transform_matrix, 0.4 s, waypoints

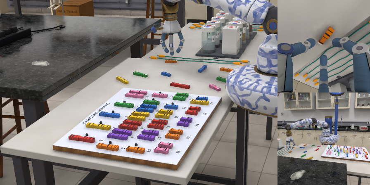R 579 -352 909, -1 -1 -100, 27 -96 0, 41, tips 0 -28 146, 25 14 147, -25 14 147. Base. Camera -128 1631 1506, 38 -85 -35, -92 -39 -5
matrix: 0.963 0.270 -0.014 0.579 0.270 -0.963 -0.009 -0.352 -0.016 0.004 -1.000 0.909; gripper: 0.041; thumb: 0.000 -0.028 0.146; index: 0.025 0.014 0.147; middle: -0.025 0.014 0.147
base: 0.000 0.000 0.000

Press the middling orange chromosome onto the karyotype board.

matrix: 0.980 0.201 -0.004 0.580 0.201 -0.980 -0.011 -0.367 -0.006 0.010 -1.000 0.897; gripper: 0.040; middle: -0.024 0.014 0.147
